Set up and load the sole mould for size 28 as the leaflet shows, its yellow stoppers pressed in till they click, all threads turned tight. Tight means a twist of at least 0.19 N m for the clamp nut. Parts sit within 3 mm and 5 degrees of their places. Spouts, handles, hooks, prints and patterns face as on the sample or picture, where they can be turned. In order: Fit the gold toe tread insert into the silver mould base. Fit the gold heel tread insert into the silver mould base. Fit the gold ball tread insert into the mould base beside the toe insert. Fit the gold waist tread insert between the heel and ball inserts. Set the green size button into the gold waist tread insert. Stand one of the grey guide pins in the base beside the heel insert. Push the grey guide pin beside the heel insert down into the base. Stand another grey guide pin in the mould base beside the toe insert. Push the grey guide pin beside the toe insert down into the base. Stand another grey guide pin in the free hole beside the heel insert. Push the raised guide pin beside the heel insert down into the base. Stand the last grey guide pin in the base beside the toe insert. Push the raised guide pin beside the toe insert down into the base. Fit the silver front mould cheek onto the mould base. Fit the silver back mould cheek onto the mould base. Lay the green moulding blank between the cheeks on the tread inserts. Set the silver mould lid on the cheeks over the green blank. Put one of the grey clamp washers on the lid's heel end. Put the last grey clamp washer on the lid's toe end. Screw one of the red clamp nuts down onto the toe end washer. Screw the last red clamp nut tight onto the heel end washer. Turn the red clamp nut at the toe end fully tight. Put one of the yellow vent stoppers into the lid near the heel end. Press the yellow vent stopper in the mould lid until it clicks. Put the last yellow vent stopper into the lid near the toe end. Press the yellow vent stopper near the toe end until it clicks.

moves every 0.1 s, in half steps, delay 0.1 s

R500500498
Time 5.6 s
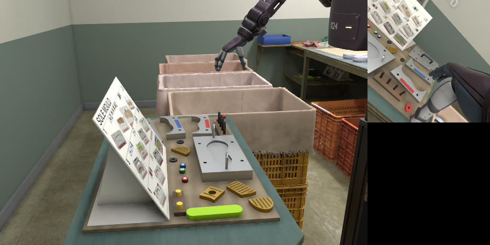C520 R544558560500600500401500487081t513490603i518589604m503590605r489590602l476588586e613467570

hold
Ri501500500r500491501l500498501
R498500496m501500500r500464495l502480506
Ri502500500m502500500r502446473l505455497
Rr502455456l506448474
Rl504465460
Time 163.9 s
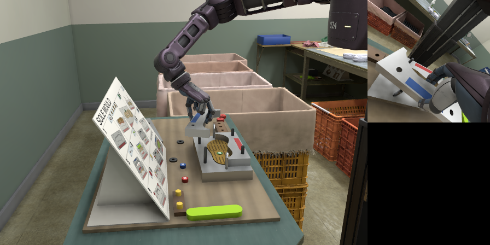C520 R512584491499600500598501481033t511517604i519561605m504564605r491536547l482535543e530502524

R513506465500462500500e484498453
R510512471500468500500
R508518481500480500500
R505518490500488500500
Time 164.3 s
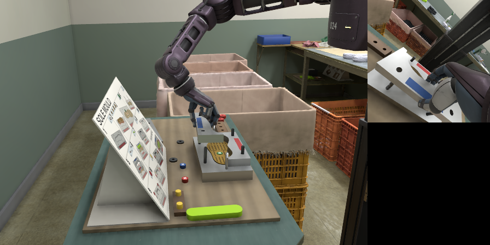C520 R513586485499600500600501505033t511517604i519561605m504564605r491536547l482535543e528503516

R504512496
hold
hold
hold
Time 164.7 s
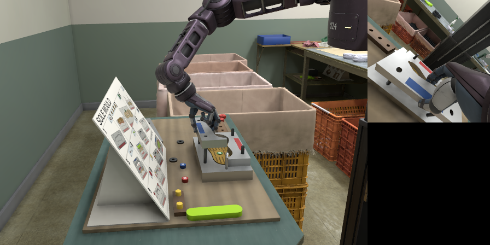C520 R513589485499600500600501509033t511517604i519561605m504564605r491536547l482535543e528504515

R502496498
R502498498
R502504498504500500500
R504510498506500500500
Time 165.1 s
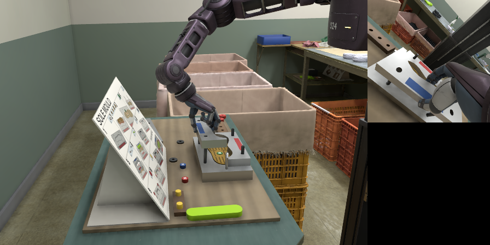C520 R513589485499600500600501509033t511517604i519561605m504564605r491536547l482535543e528505514

R504508500
hold
Rt505538484
R502496498
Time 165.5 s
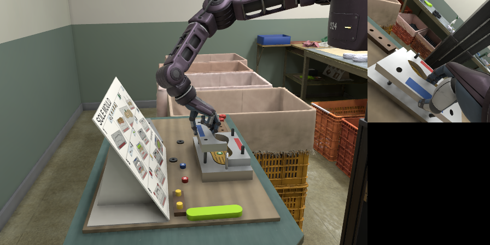C520 R514591485499600503600501509033t511517604i519561605m504564605r491536547l482535543e528506513

hold
hold
hold
R502498498
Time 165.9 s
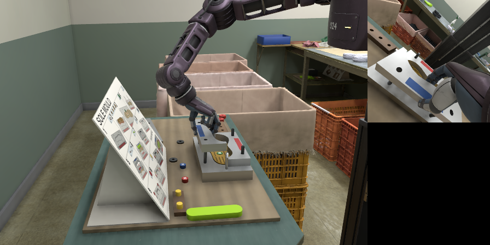C520 R514591485499600503600501509033t511517604i519561605m504564605r491536547l482535543e528506513

R502500498
R502504498
R502506498
R502508498
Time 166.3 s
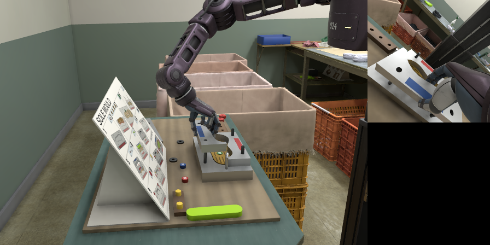C520 R513592485499600503600501509033t511517604i519561605m504564605r491536547l482535543e528507512

R502508496
R502508496
R502508498
R502508500
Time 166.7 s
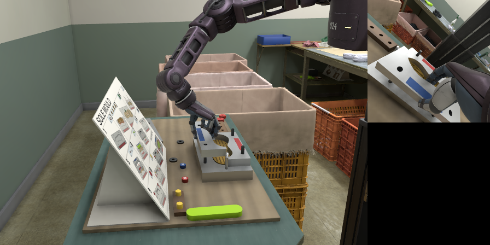C520 R513595485499600503600500509033t511517604i519561605m504564605r491536547l482535543e528509511

R502508498500502500500
R502508498
R502506498
R502506498
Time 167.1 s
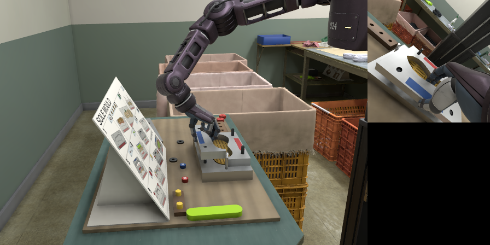C520 R513597485499600503600500508033t511517604i519561605m504564605r491536547l482535543e529511511

R502508498
R502508498
R502508498
R502506498
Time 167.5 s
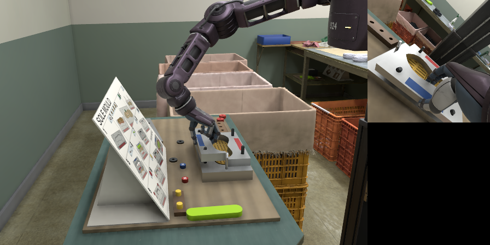C520 R513600485499600503600500508033t511517604i519561605m504564605r491536547l482535543e529513510

R502508498e501504490
R502508498
R502508498
R502508498
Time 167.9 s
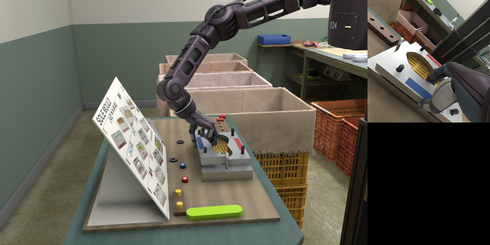C520 R513602485499600503600500508033t511517604i519561605m504564605r491536547l482535543e530515508

R502506498500502502500
R502506498
R502504498
R502502498
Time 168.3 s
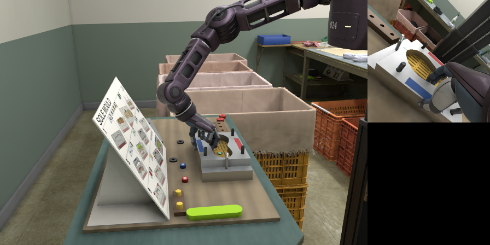C520 R513604485499600502600501507033t511517604i519561605m504564605r491536547l482535543e530516507

hold
hold
R502496498
hold
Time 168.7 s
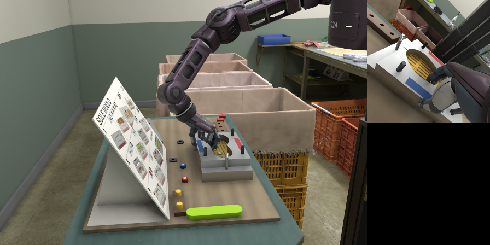C520 R513604485499600502600501507033t511517604i519561605m504563605r491536547l482535543e530516507

hold
hold
R502496498
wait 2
Rt506538484i499480494m500480492
R502498498t504528491i499486496m500486495
Rt501509498i500496499m500496499
Rt499499500i499501500m500501500
Rt499497500i499503500m500503500
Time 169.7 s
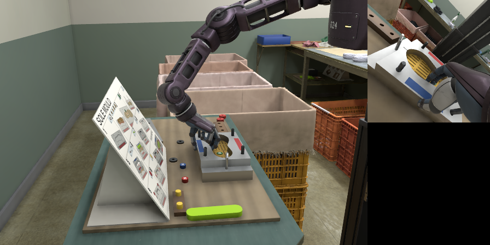C520 R514604485499600502600501507035t511515604i519562605m505565605r491536547l482535543e530516508

Rt500494500i499505500m500505500
Rt501490499i500511500m500510500r500498502l501498502
Rt501493500i501507500m500507500r500499505l500498505
Rt501497500i501503500m500501500r500499504l500499504
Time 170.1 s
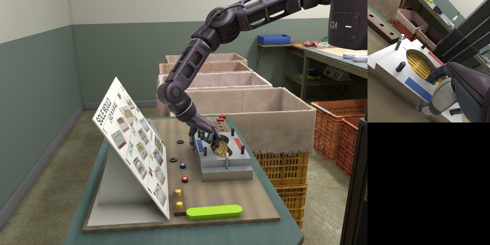C520 R514604485499600502600501507052t512507604i519571605m505573605r492534549l482533545e530516508

Rt501501500i501499500l500500502
Rr500501503l501500501
Rt500502500l501500501
hold
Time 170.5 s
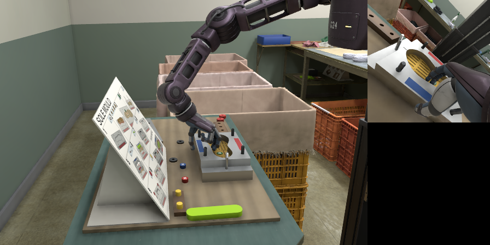C520 R514604485499600502600501507050t513508604i520570605m505571605r492535553l482533547e530516508

Rr500500502l500500501
Rl500500501
R502492498l500500501
R502478498r500499501l500500502
R499464488500508500500
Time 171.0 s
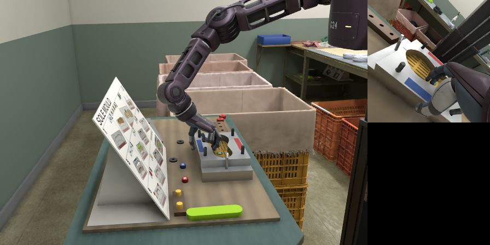C520 R514602485499600503600501507049t512509604i520570605m505571605r492535555l482533549e530515508

R498456472500518500500
R499458458500528498500
R498464450500534500500
R501468444500538500500
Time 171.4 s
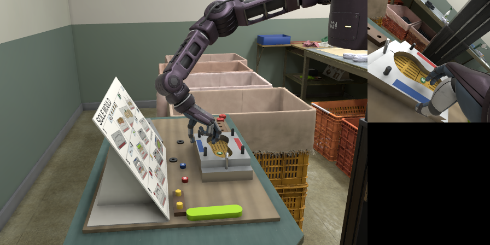C520 R513595478499600503600501491049t512508604i520570605m505571605r492534555l482533550e529511510

R501464444500538500500e492480495
R503458442500538500500e492472497
R505452440500536500500
R507448440500536500500
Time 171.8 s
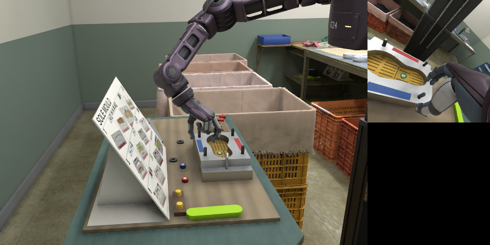C520 R513587467500600503594501467049t512509604i520570605m505571605r492534555l482533550e527506509

R509444441500536500500
R508448449500532500500
R508456456500526500500
R506474472500516500500
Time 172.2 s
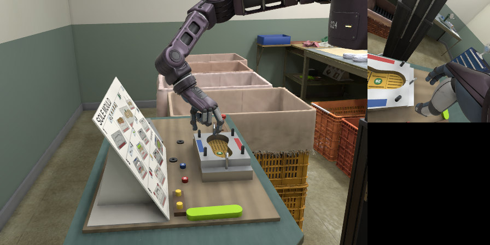C520 R514578458501600503585501448049t512509604i520570605m505571605r492534555l482533550e527500510

hold
R502496496
hold
hold
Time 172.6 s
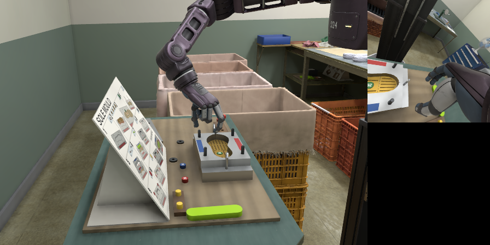C520 R514576456501600503583501445049t512509604i520570605m505571605r492534555l482533550e527499511

R502502498
R502512498e498506496
R502528498e498524496
R502544498e500540498
R502552498e500552498
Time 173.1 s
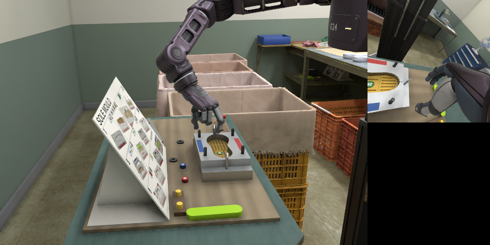C520 R514580456501600503583501445049t512509604i520570605m505571605r492534555l482533550e526503510

R502552498e500552498
R502542498e500544500
R502524498e500528504
Re500512504
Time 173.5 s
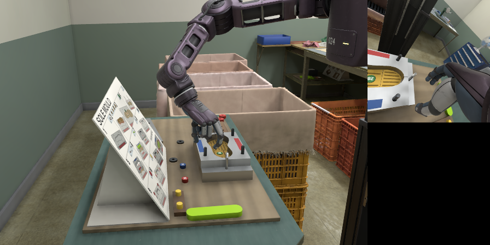C520 R514589456501600503583501445049t512509604i520570605m505571605r492534555l482533550e526512510

hold
hold
hold
hold
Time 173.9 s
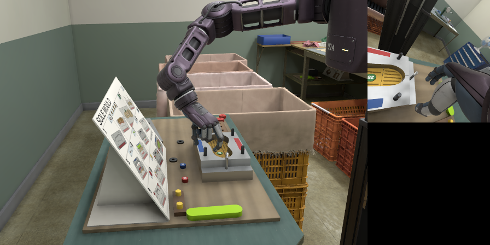C520 R514589456501600503583501445049t512509604i520570605m505571605r492534555l482533550e526512510

R501502482498506500500
R499506466498514498500
R496514446498524498500
R491518435498532498500
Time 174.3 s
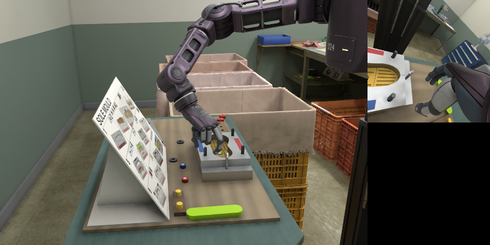C520 R513591451502600502579500438049t512509604i520570605m505571605r492534555l482533550e526514507

R492522431496536500500
R491524433496538500500
R491526437496538500500
R493526437496538500500
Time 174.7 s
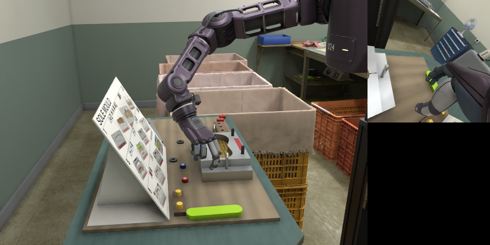C520 R511595438503600499561498421049t512509604i520570605m505571605r492534555l482533550e527520501

R495528437494538500500
R495528437494538500500e510540477
R495526439492536499500
R497522442492536499500
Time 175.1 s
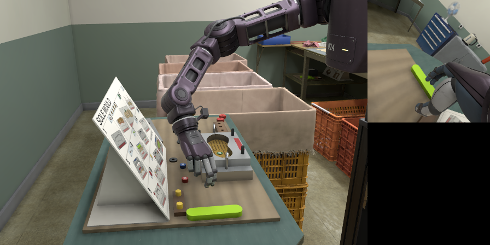C520 R510601426504600495540494409049t512509604i520570605m505571605r492534555l482533550e528526496

R497514444490536499500
R498510448488536499500
R500512456488532499500
R503518464490526499500
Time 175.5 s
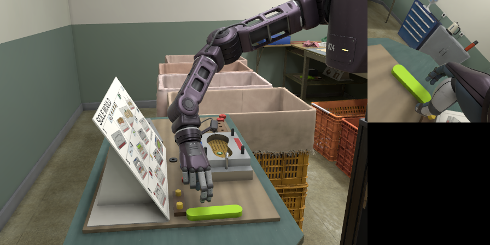C520 R509604416503599487518487402049t512509604i520570605m505571605r492534555l482533550e530530493

R502522476494516500500
R503524488496508500500
R502516496
R502508498500502502500
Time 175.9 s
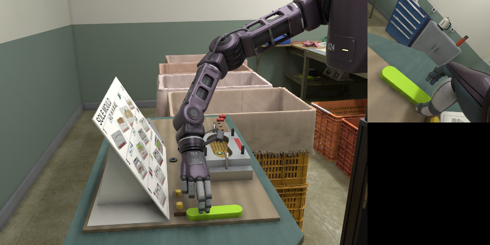C520 R509608413502599484510484402049t512509604i520570605m505571605r492534555l482533550e532535491

hold
hold
hold
hold
Re505514506
